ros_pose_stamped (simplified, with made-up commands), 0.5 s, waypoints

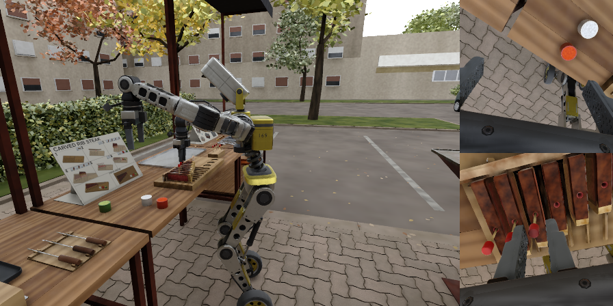R 365 3 134, 3 0 -100, -33 -94 -1, 22. L 464 419 322, 0 0 -100, 0 -100 0, 110. Base. Camera 152 1340 518, -4 -97 -26, -100 4 -1
right_pose: {position: {x: 0.3652, y: 0.0031, z: 0.1337}, orientation: {x: -0.986, y: 0.169, z: -0.016, w: 0.000}}
right_gripper: {position: 0.0218}
left_pose: {position: {x: 0.4644, y: 0.4189, z: 0.3223}, orientation: {x: 1.000, y: 0.001, z: 0.000, w: 0.000}}
left_gripper: {position: 0.1100}
base: {forward: 0.0000, left: 0.0000, turn_left: 0.000}

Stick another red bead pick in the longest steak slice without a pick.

right_pose: {position: {x: 0.3518, y: -0.0864, z: 0.1791}, orientation: {x: -0.986, y: 0.168, z: -0.011, w: -0.002}}
left_pose: {position: {x: 0.4644, y: 0.4188, z: 0.3224}, orientation: {x: 1.000, y: 0.001, z: 0.000, w: 0.000}}
